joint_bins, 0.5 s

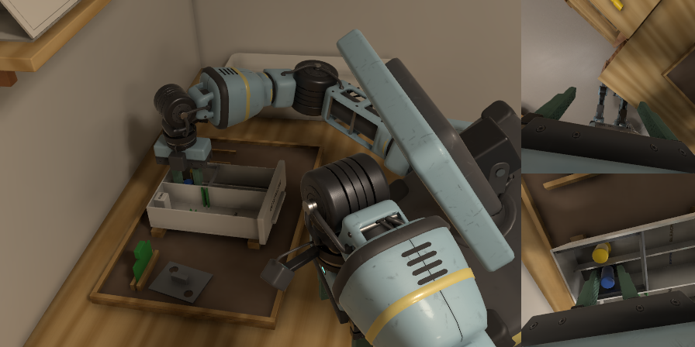R joints 147 67 -102 82 -83 98 -48, 541 -499 60, 0 -1 -100, -89 46 0, 32. L joints 164 31 -81 97 128 -111 77, 412 131 282, 0 0 -100, 0 -100 0, 110. Torso joints 257. Base. Camera 586 615 903, -15 -79 -60, -97 23 -7

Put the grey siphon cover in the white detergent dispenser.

137 122 135 120 130 144 127 74 128 128 128 128 128 128 128 255 128 128 128 128
